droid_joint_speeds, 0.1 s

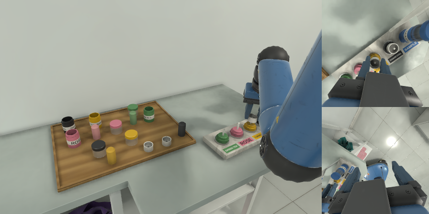R joints 0 38 77 0 -115 10, 637 -213 205, 0 0 -100, -17 -99 0, 94. L joints -12 10 98 0 -93 -1, 538 118 81, 25 -6 -97, -22 -98 0, 30. Torso joints 764. Base. Camera -103 397 475, 86 6 -51, 8 -100 1

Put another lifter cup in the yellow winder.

[0.00, 0.00, 0.00, 0.00, 0.00, 0.00, 0.00, 0.01, -0.03, -0.10, 0.00, 0.13, -0.01, 0.72, 0.000, 0.000, 0.000, 0.00]
